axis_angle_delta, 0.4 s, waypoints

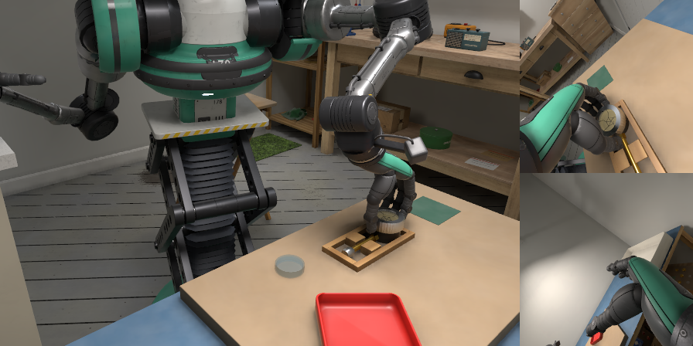R 318 -385 1099, 70 71 10, 71 -70 4, 96, tips 15 -12 123, 21 106 124, 4 106 125, -13 107 122, -28 104 102. L 522 154 878, -1 0 -100, 25 -97 0, 58, tips 16 -10 124, 21 -83 126, 4 -82 125, -12 -77 122, -28 -80 110. Base. Camera 1026 -291 1248, -84 36 -41, 39 92 1

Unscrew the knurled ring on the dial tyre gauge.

right position: 0.0 0.0 0.0
left position: 0.0 0.1 0.0; rotation: -0.01 0.00 -1.00 42.1; gripper: 6.7; thumb: -0.1 0.4 0.0; index: 0.0 -0.4 0.0; middle: 0.0 -0.5 0.0; ring: 0.0 -1.0 0.0; little: 0.1 -0.8 0.0
base: 0.0 0.0 0.0
